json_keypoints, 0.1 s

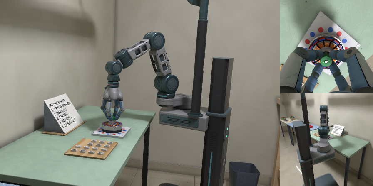R 314 450 90, -1 0 -100, -99 -14 1, 27, tips 0 -23 158, 23 0 158, 0 22 159, -23 0 158. Base. Camera -429 1643 456, 43 -89 -16, -89 -45 5
{"arm": {"points": [314.4, 450.4, 209.5, 336.7, 453.3, 89.4, 290.5, 446.9, 89.7], "thumb": [0.0, -23.3, 158.3], "index": [22.7, 0.0, 157.9], "middle": [0.0, 22.3, 158.6], "ring": [-23.2, 0.0, 158.3]}, "base": [0.0, 0.0, 0.000]}

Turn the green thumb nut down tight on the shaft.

{"arm": {"points": [314.6, 450.3, 209.3, 327.9, 445.4, 89.2, 299.5, 455.1, 89.4], "thumb": [0.0, -13.9, 153.2], "index": [8.8, 0.0, 150.4], "middle": [0.0, 6.9, 150.1], "ring": [-8.3, 0.0, 150.7]}}
